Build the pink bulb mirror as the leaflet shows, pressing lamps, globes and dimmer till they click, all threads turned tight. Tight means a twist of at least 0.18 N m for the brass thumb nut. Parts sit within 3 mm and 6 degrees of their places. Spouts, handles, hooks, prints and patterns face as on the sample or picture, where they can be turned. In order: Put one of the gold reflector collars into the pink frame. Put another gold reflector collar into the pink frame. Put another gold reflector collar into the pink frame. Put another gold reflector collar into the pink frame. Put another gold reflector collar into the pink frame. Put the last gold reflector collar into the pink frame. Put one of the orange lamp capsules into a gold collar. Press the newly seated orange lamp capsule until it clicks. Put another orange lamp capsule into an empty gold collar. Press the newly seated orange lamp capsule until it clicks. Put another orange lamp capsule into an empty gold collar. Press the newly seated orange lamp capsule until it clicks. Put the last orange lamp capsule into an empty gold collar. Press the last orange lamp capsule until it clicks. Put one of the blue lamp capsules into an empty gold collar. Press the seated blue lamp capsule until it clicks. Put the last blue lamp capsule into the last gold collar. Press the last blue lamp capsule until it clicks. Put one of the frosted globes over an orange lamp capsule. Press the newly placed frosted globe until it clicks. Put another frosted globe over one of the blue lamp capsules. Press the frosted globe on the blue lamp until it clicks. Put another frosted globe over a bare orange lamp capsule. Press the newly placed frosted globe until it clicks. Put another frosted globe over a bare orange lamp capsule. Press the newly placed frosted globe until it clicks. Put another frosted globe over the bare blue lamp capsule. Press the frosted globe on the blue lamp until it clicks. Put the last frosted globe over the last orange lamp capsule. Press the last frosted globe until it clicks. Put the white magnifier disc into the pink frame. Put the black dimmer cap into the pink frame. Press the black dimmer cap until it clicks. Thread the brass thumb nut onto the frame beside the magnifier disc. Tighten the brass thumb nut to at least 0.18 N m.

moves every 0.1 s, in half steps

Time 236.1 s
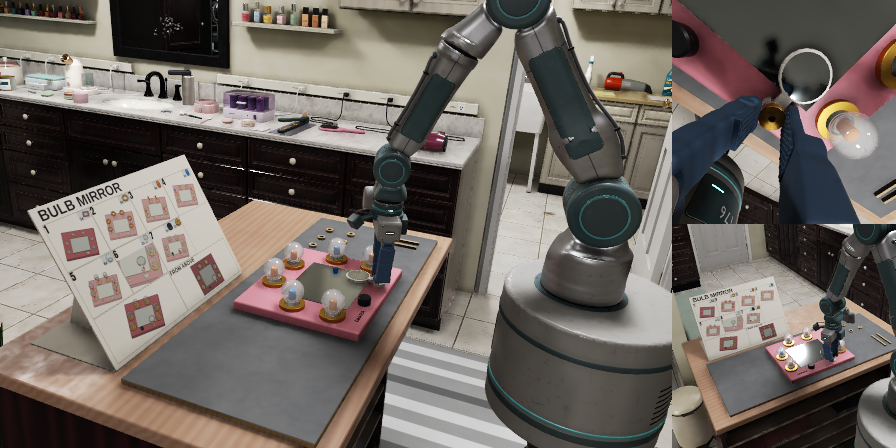C522 R536647529499600508493492599025e581502511

hold
R502502499500500500500
hold
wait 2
R502502499500500500500
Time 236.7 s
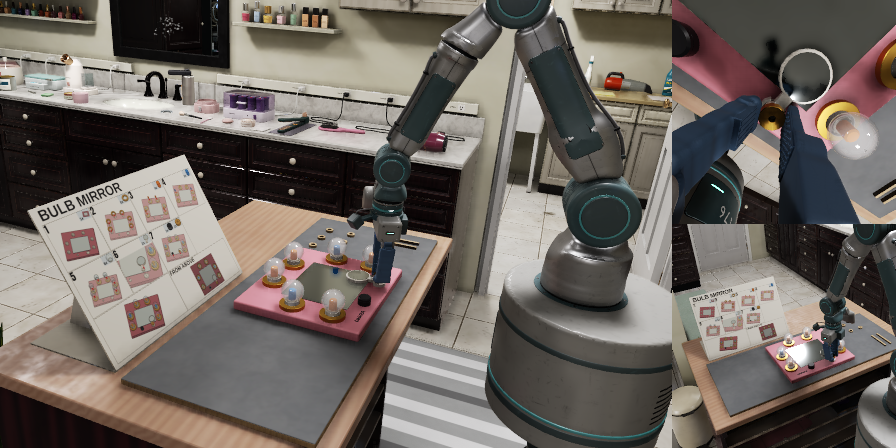C522 R536647529499600508493492599025e581502511

hold
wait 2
R503502500500502500511
hold
hold
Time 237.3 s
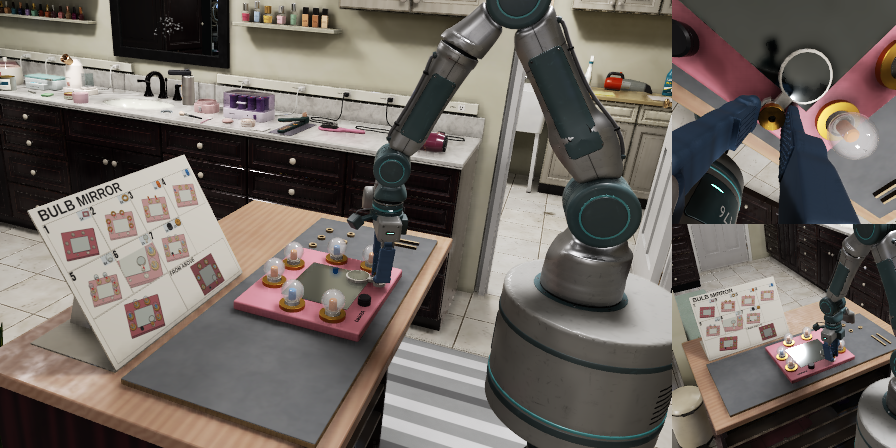C522 R536647530499600508493492599026e581502511

R502502499500500500500
hold
R500500500498490501500
R498498501498468501500
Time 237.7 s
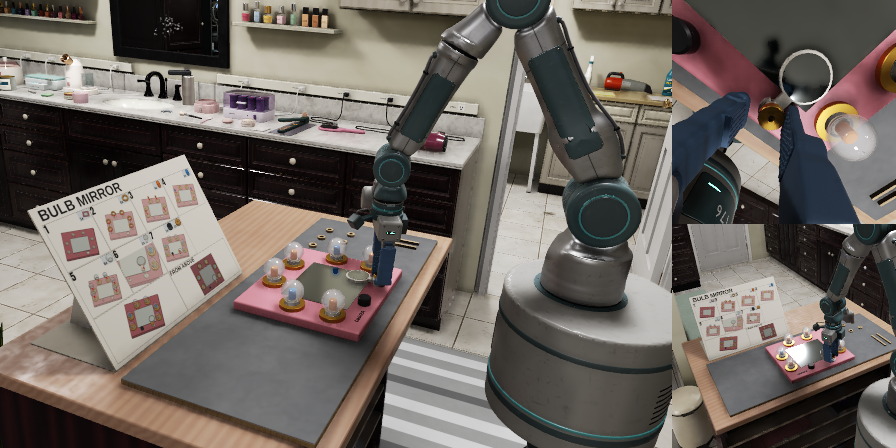C522 R535647530499600507487493599036e581502511

R493498501500436500500
R492500497500408500500
R491502492500392500500
R491500489501386502500
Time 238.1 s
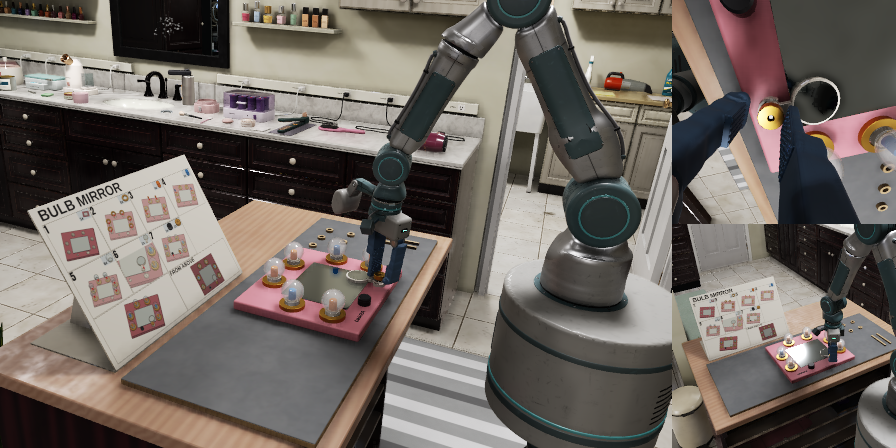C522 R533646529495600505429493570036e582501511

R494500487501384502500
R495500485500386500500
R500502484500386500500
R503502485498386501500
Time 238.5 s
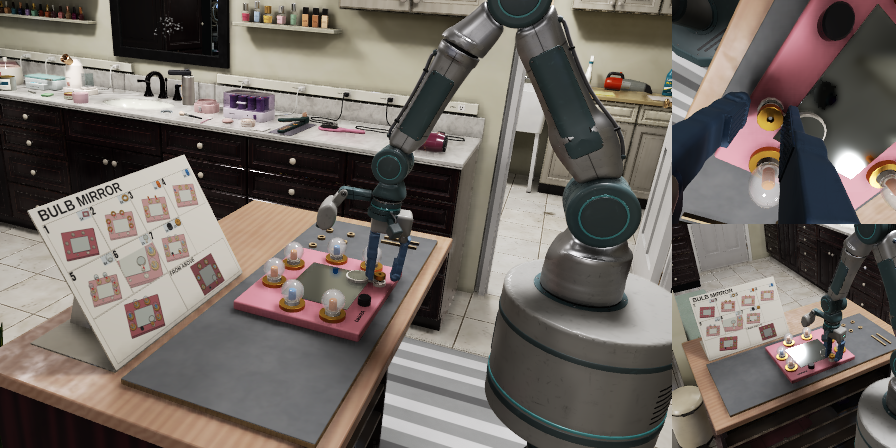C522 R532646526493600500400493496036e582501511

R505502485498384501500
R510500487500384500500
R511500488500386500500
R514502488500386500500
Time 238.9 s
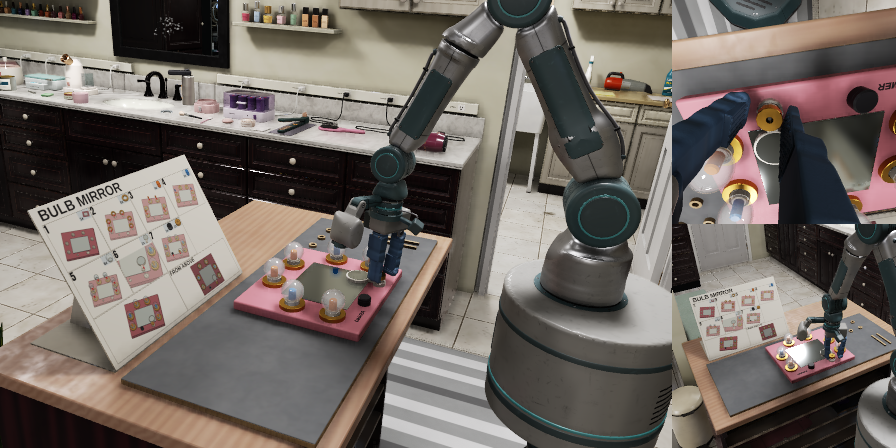C522 R533646523495600495435493424036e582501512

R515502493500386500500
R517502496500386500500
R517500498500386500500
R518502500502384499500
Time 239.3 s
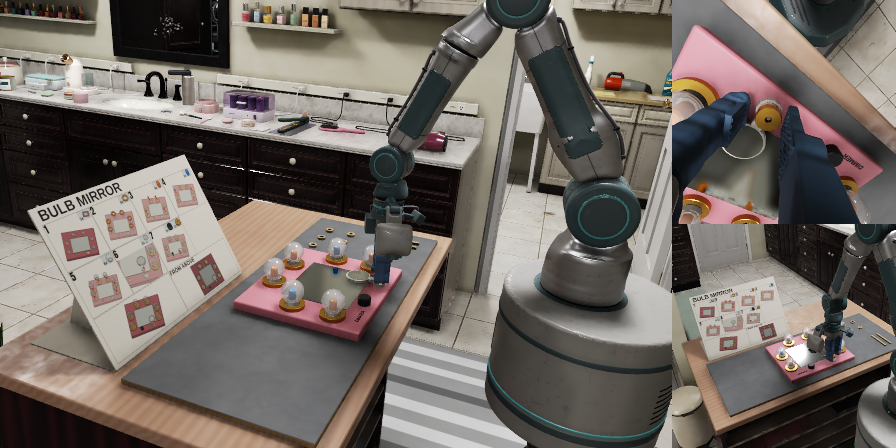C522 R536646522500600493512493401036e582501512

R517502504502384499500
R516502507502386499500
R515500511500388500500
R513500512500386500500
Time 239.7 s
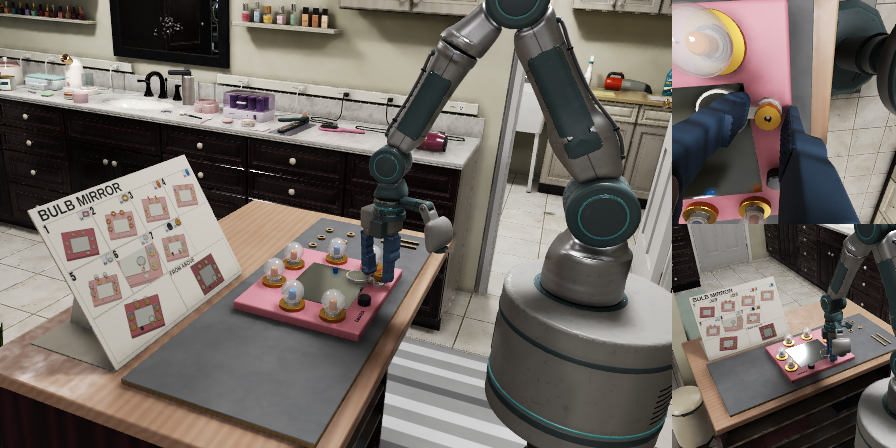C522 R539646524505600495581493441036e581502512

R509502513502386499500
R506502516502386499500
R503502516500386500500
R500500516501386502500
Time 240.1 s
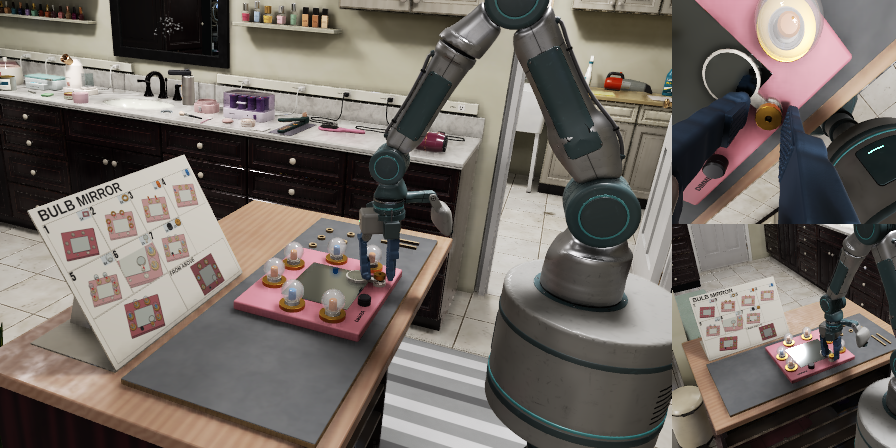C522 R540646527507600500599493510036e581502512

R499500514501386502500
R495500512503386500500
R492502509503402500500
R493504504501424502483
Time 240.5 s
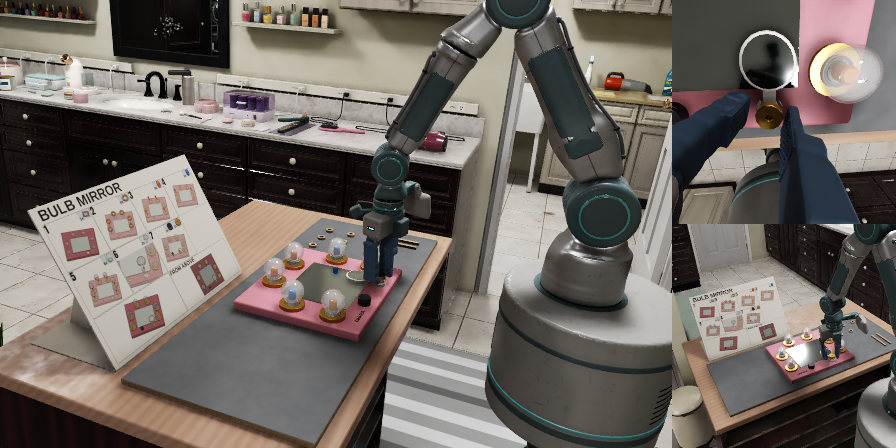C522 R538646529504600506558493581036e581502511

R497504500500452500500
R500502500
hold
hold
hold
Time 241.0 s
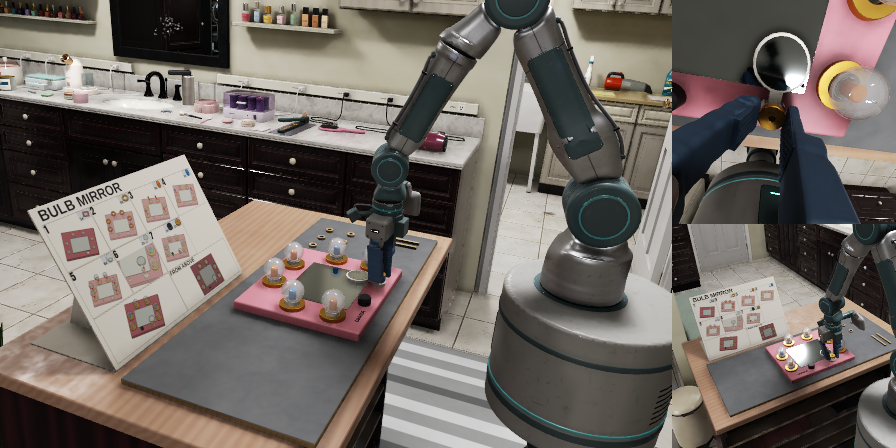C522 R537647529504600507545492589025e581502511

R504502499498522501490
R507502496498550501500
R510502494498580501500
R511502491498602501500
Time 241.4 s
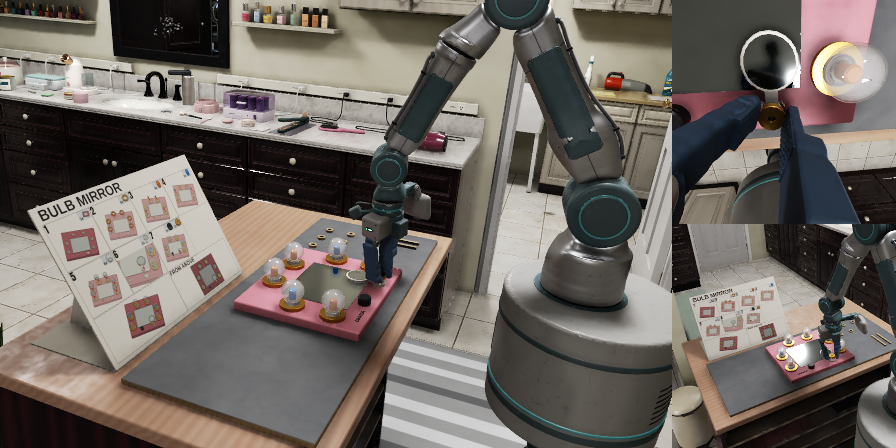C522 R538647528506600505571492570025e581502511

R509502489498612501500
R508502488500614503500
R505502488500614503500
R504502489500610503500
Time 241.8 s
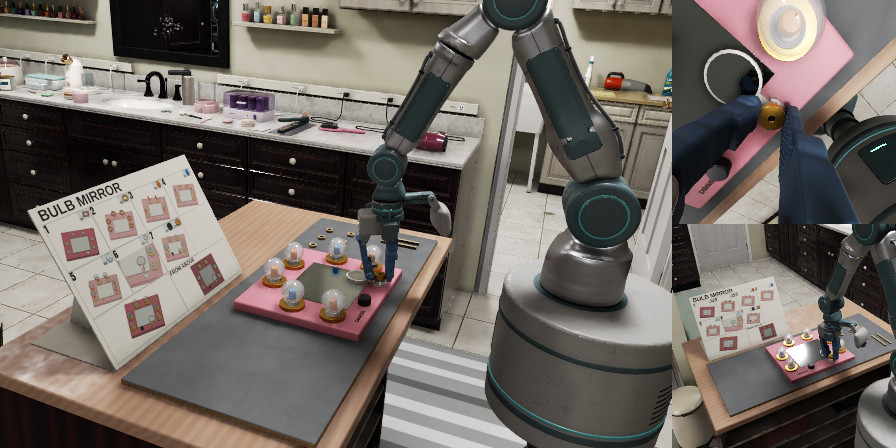C522 R539647526508600500600492497025e580502512

R503502492500586503500
R503502495500558503500
R505502496500542503500
R503502497500538503500
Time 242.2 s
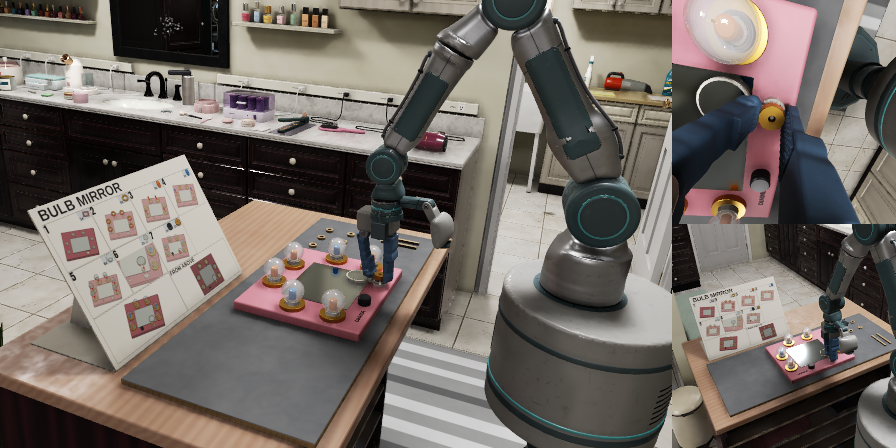C522 R538647524507600497587492451025e580502512

R503502497500538503500
R503502497500538503500
R503502497500538503500
R503502497501538502500
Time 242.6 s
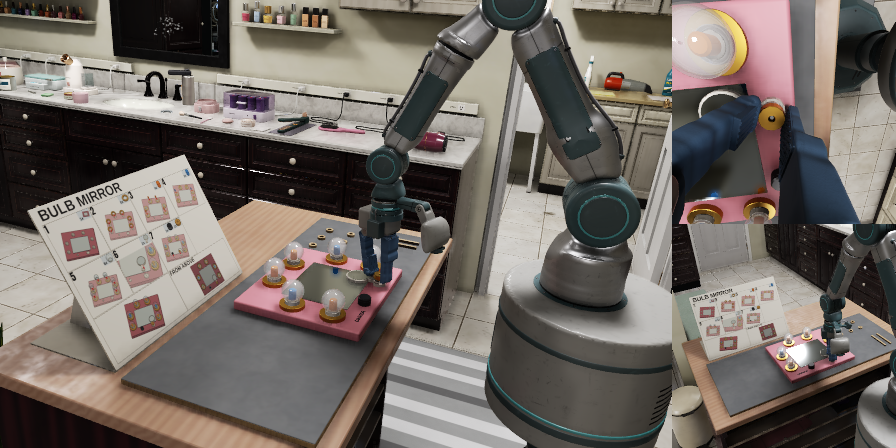C522 R538647524506600494570492429025e580502512

R503502497501538502500
R503502497501538502500
R503502497501540502500
R503502497501544502500
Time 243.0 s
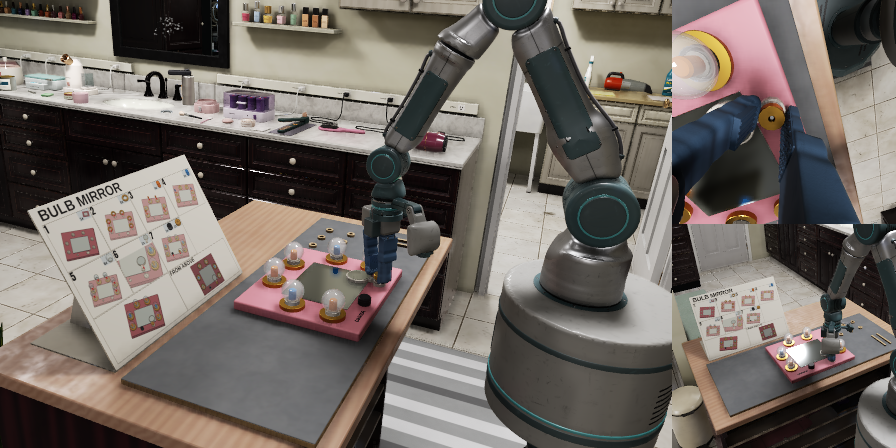C522 R537647523504600493548492413025e581502512

R500502497501568502500
R497502497500592500500
R497502497500582500500
R502502499500556500500
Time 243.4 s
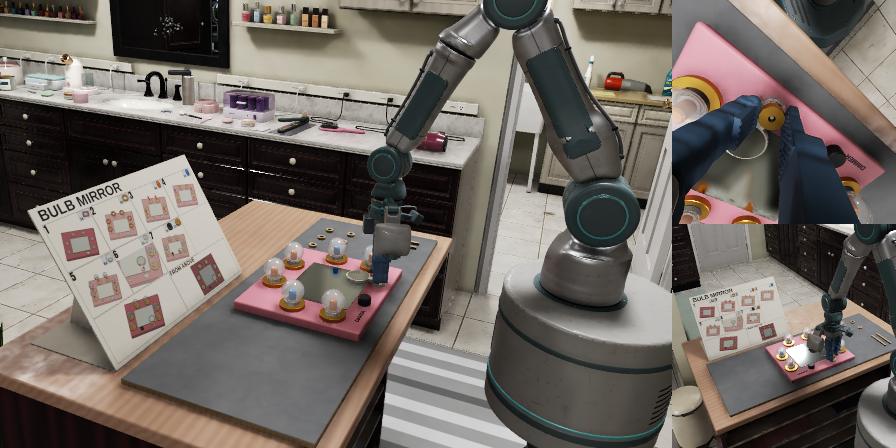C522 R535647523500600492497492400025e581502513

R502502499500542500500
R502502499500538500500
R502502499500538500500
R502502499500544500500
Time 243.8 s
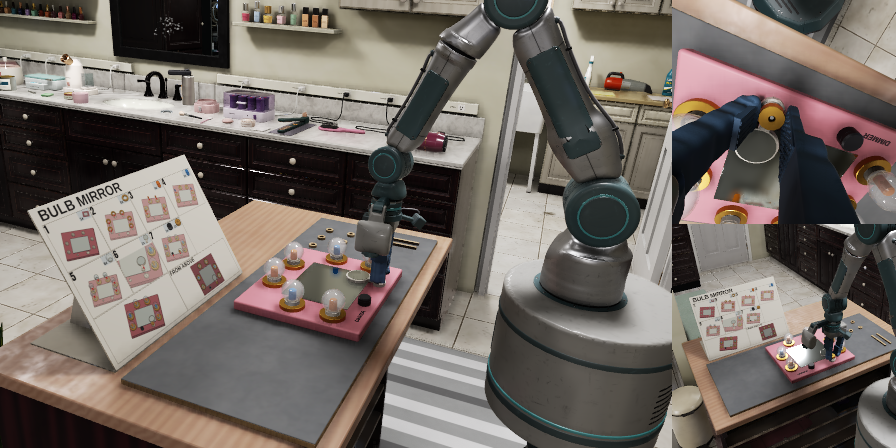C522 R534647523498600493469492405025e581502513

R498502501500570500500
R497502503500592500500
R500502503500580500500
R501502502500556500500
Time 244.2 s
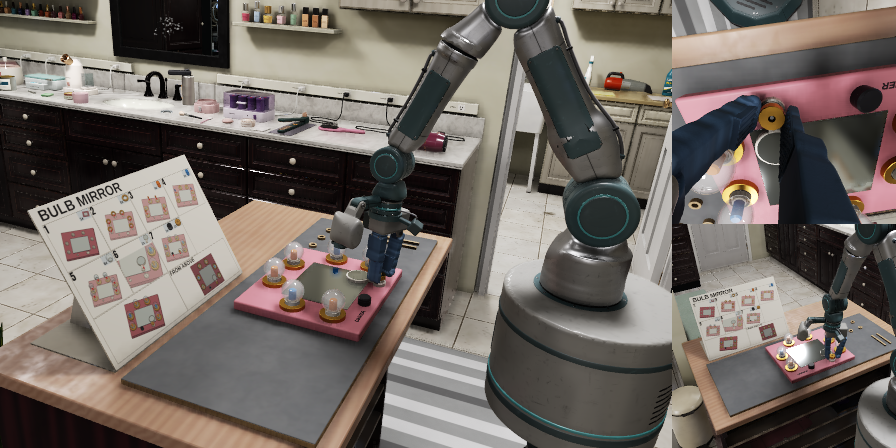C522 R533647524494600495425493434025e582502512

R503502500500542500500
R503502500500540500500
R503502500500538500500
R503502500500538500500
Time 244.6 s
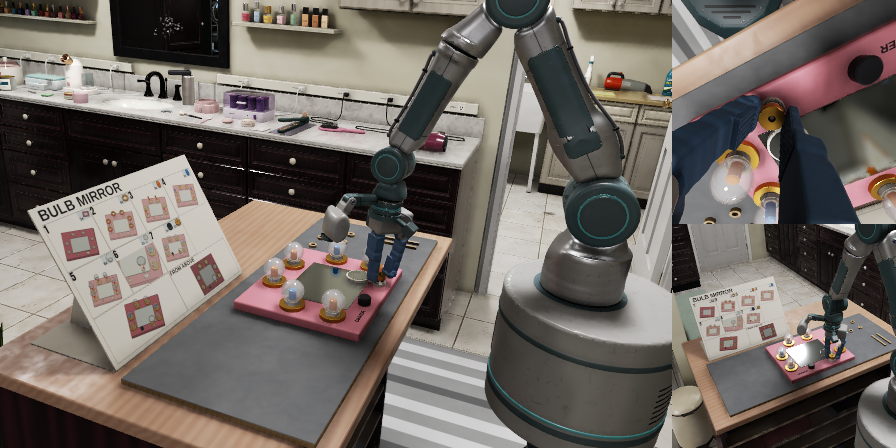C522 R532647525493600497409493458025e582501512

R503502500500538500500
R503502500500538500500
R504502502500538500500
R504502502498538501500
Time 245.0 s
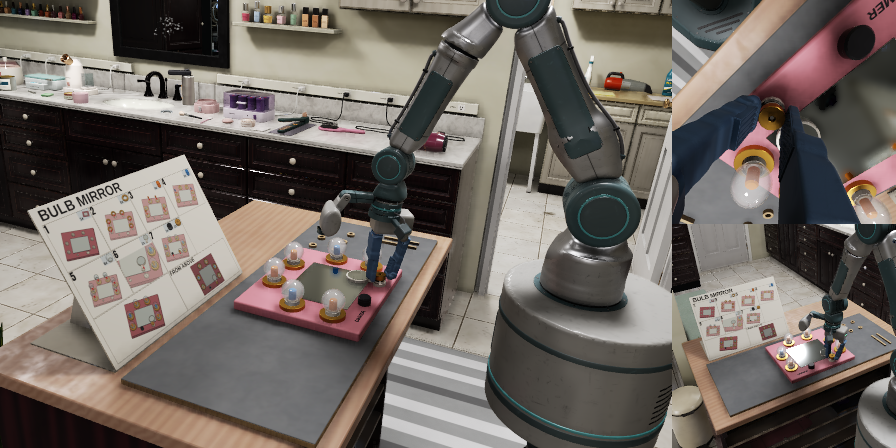C522 R532647526493600499402493484025e582501512

R504502502498538501500
R504502502500544500500
R505502503498570501500
R507502508498596501500
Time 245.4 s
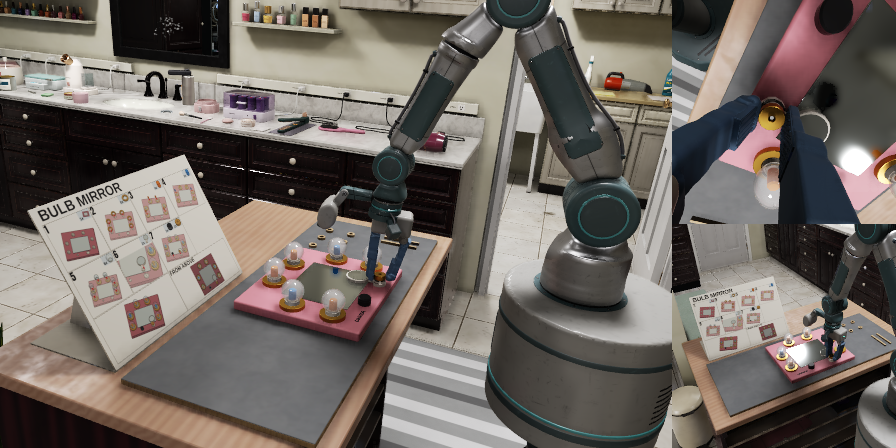C522 R532647527493600502402493520025e582501512

R509502508498612501500
R512502508498614501500
R514502507498614501500
R514502504500608500500
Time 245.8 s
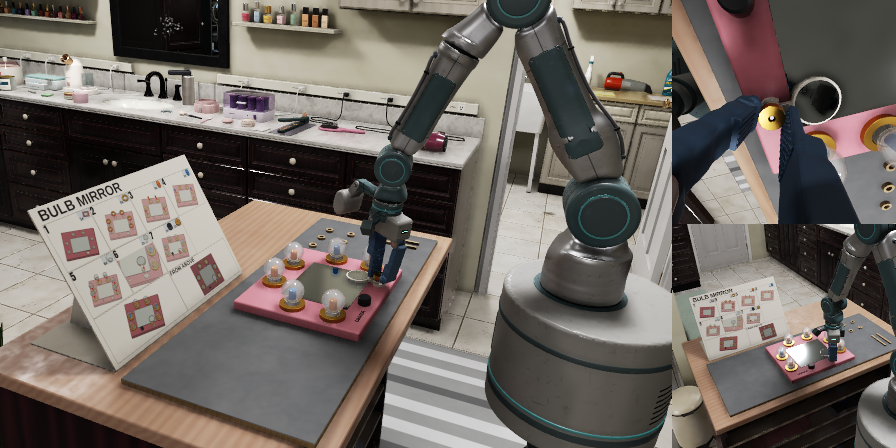C522 R534647529496600506447492584025e582501511

R511502501500578500500
R507502499500542500500
R504502499500522500500
R504502499500520500500
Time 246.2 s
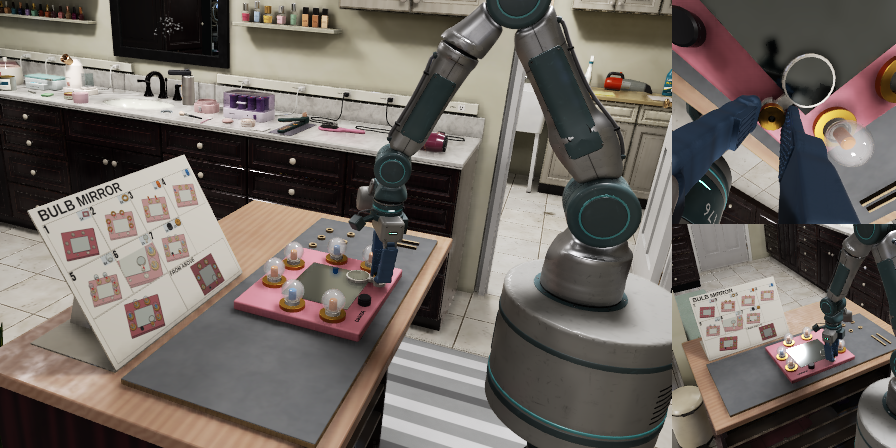C522 R535647530498600507483492598025e581502511

R504502499500520500500
R504502499500518500500
hold
hold
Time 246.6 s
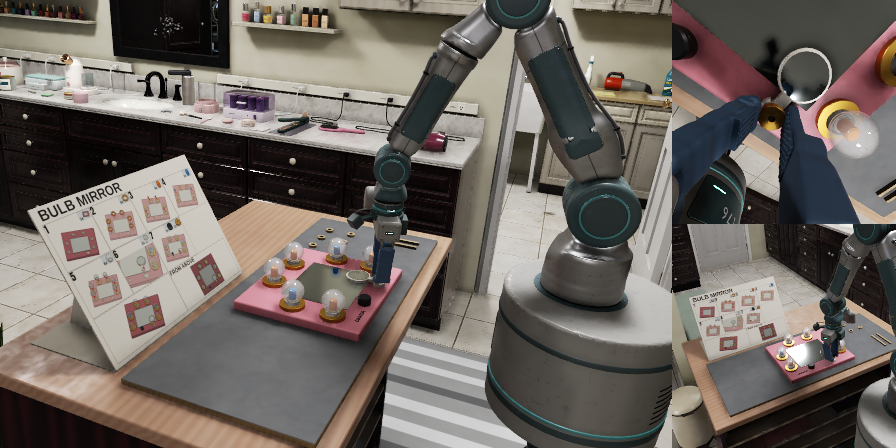C522 R536647530499600508495492600025e581502511

hold
R502502499500500500511
hold
hold
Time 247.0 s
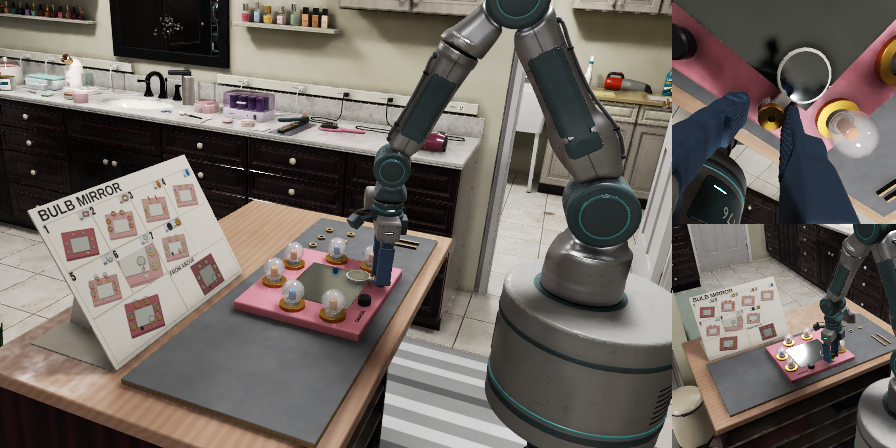C522 R536647530499600508495492600036e581502511

hold
R500500500498488501500
R498498501500466500500
R493496501500436500500
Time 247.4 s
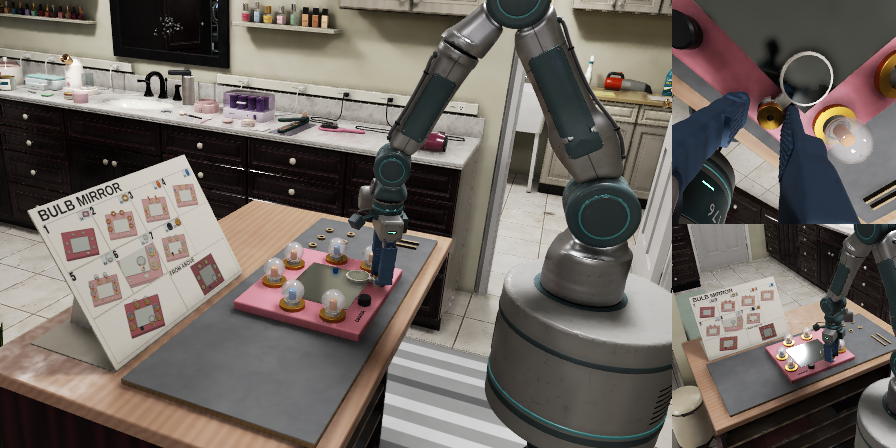C522 R535647530498600507480493598036e581501511

R489498496500408500500
R489500493500392500500
R491502489500388500500
R494502487500386500500
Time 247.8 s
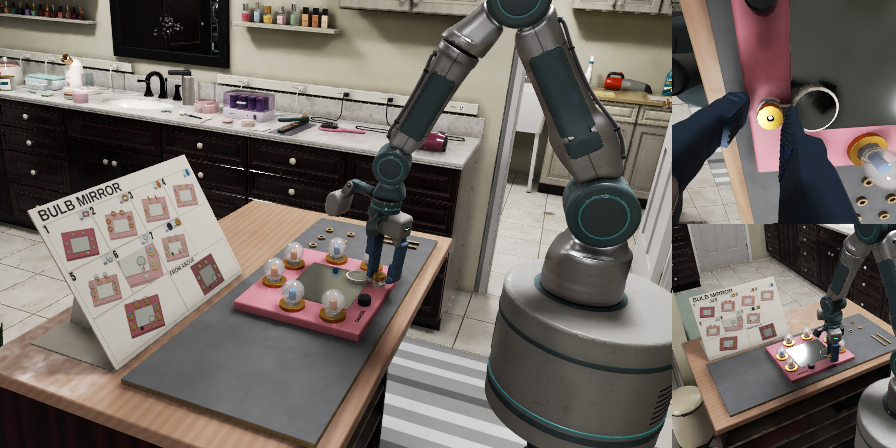C522 R532646528494600504418493557036e582501511

R495502485500386500500
R498500486498384501500
R503500485498384501500
R505500485498386501500
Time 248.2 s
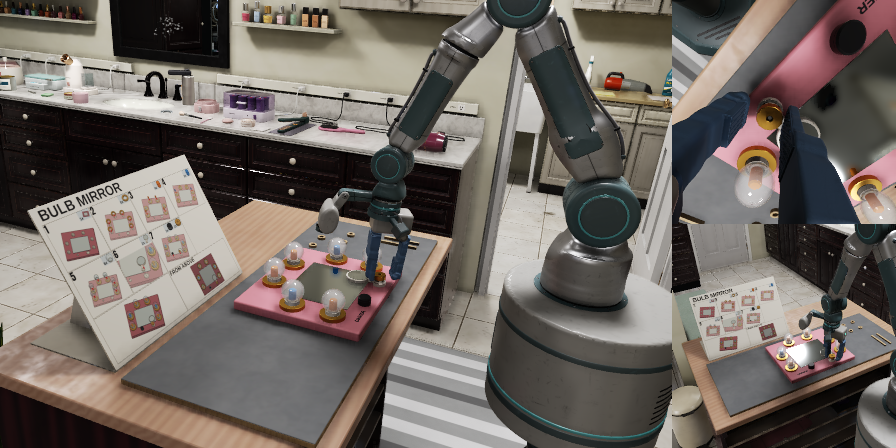C522 R532646525493600498403493478036e582501512

R508502485500386500500
R511502488500386500500
R515502490500384500500
R516502491500386500500
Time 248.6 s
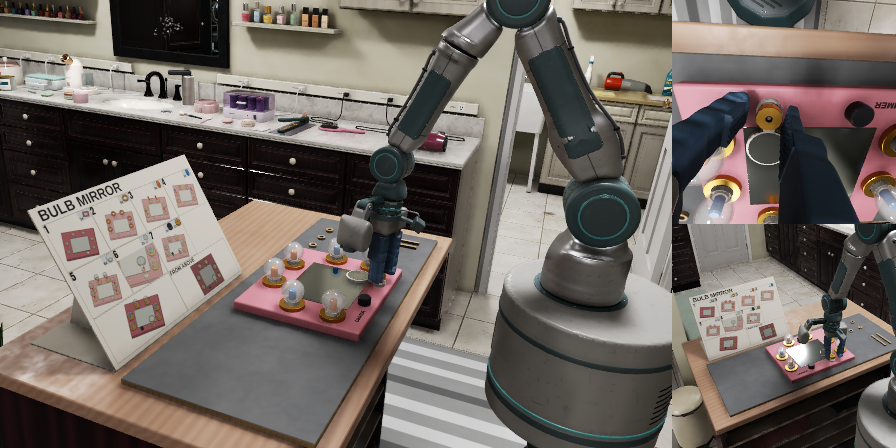C522 R534646523496600494450493414036e582501512

R516502494500386500500
R517500498500386500500
R518500503500386500500
R517500504500386500500
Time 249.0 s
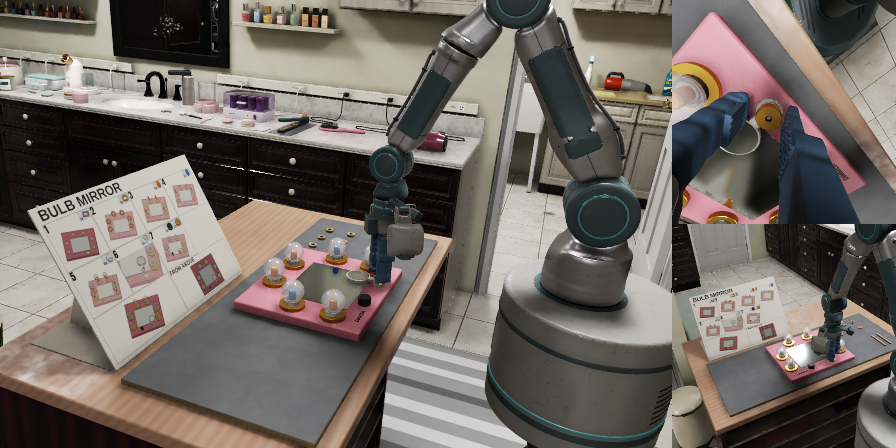C522 R537646523502600493529493405036e582501512

R516502507500386500500
R515502508502386499500
R513502512502386499500
R509502513502386499500
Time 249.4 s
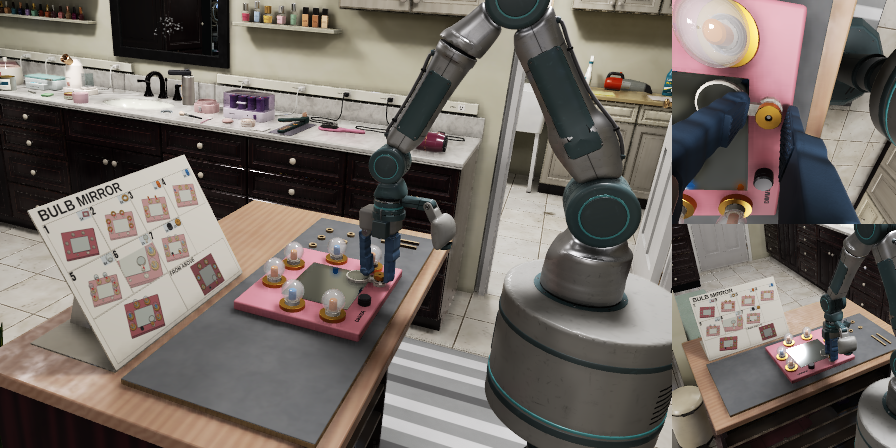C522 R539646525506600497590493457036e581502512

R507502515500386500500
R505500515501386502500
R502500514501386502500
R499500514503386500500
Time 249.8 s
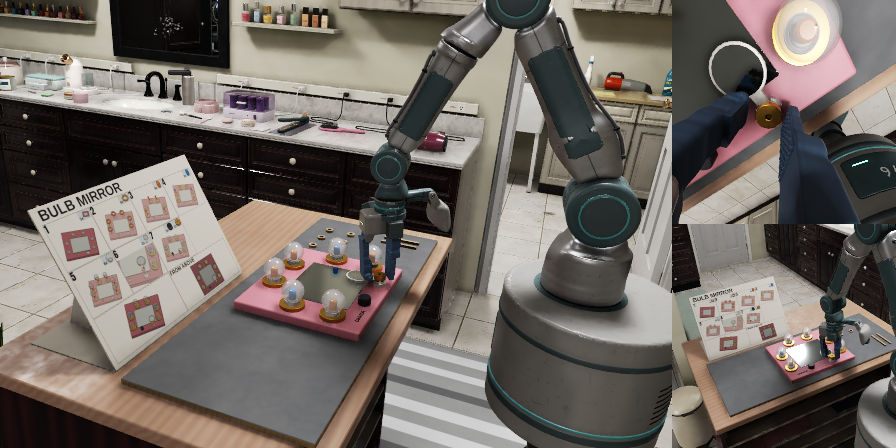C522 R539646527506600502593493537036e581502512

R493502514503386500500
R492502509503398500500
R494504505500420500500
R496504501500450500483
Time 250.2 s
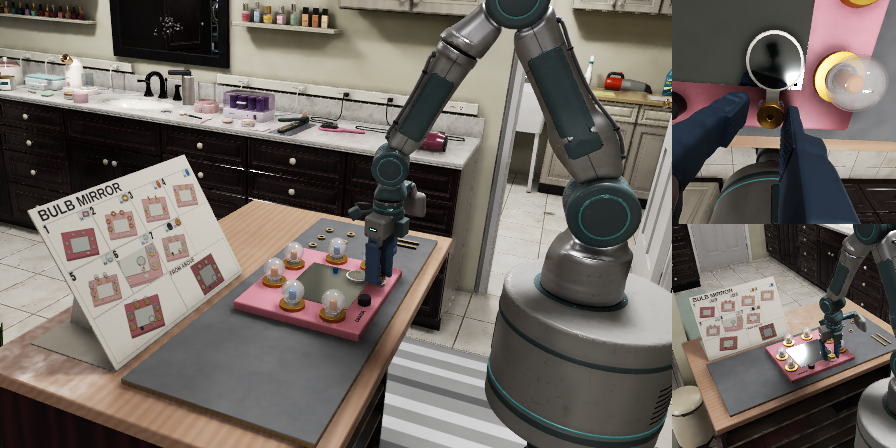C522 R538647529504600506550493586036e581502511

R498502501501478502500
hold
hold
hold
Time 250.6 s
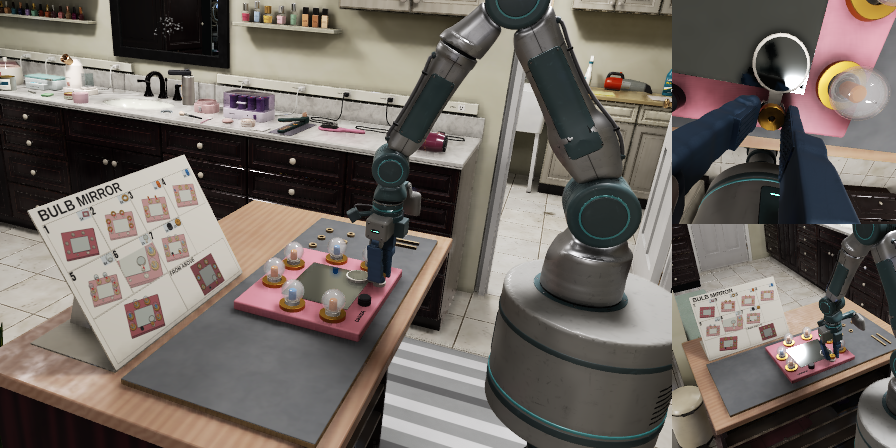C522 R537647529503600507546492589025e581502511

hold
hold
R503500500498500501490
hold
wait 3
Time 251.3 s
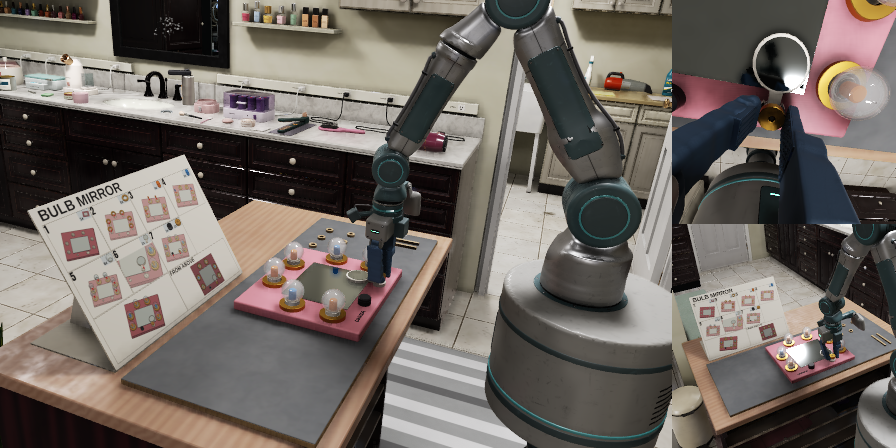C522 R537647529503600507545492589025e581502511

R506500498497524500500
R509500498498550501500
R510500494498580501500
R511500491497600503500
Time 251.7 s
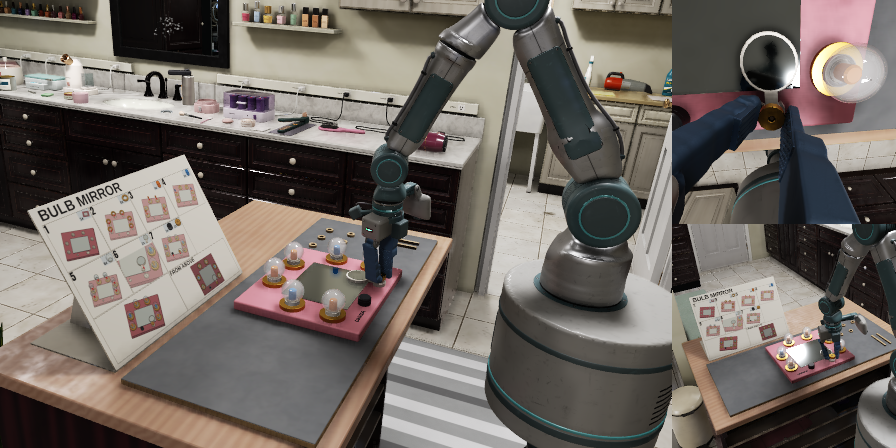C522 R538647528505600506571492570025e581502511

R509500489497612503500
R508500488497614503500
R505500488497616503500
R504500486498614504500
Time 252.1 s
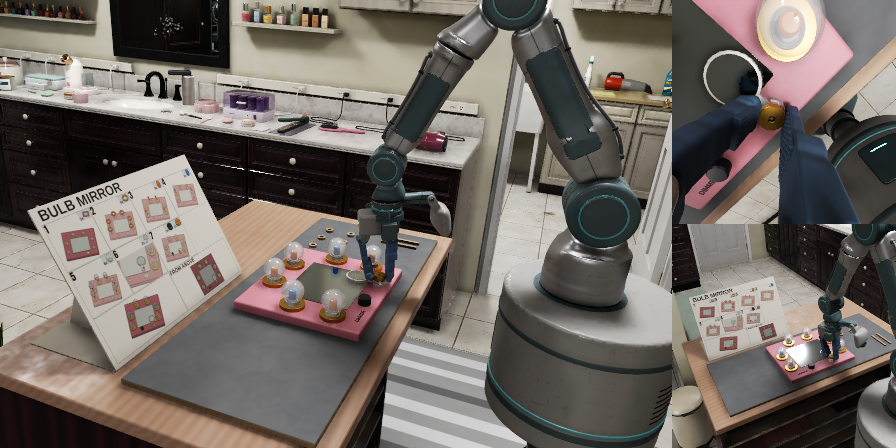C522 R539647526508600500600492496025e580502512

R500500487498614504500
R498500489500610503500
R499500493500584503500
R500500494500556503500
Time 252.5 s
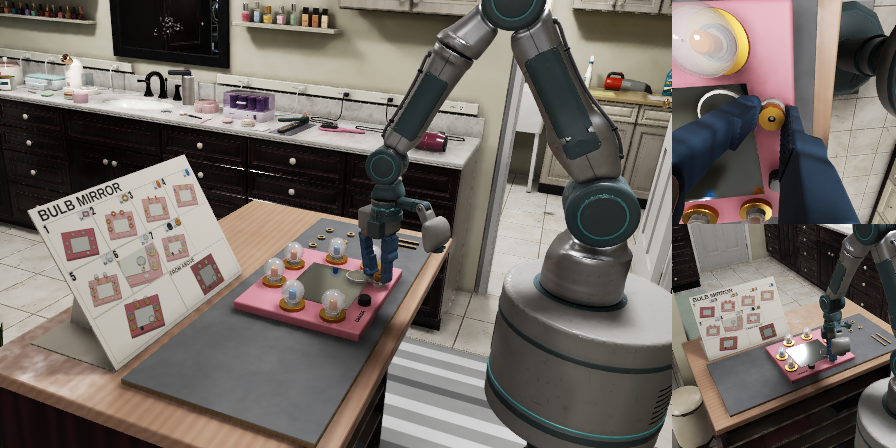C522 R538647524506600495571492430025e580502512

R502500496500542503500
R502500496501538502500
R502500496501538502500
R500500497501544502500
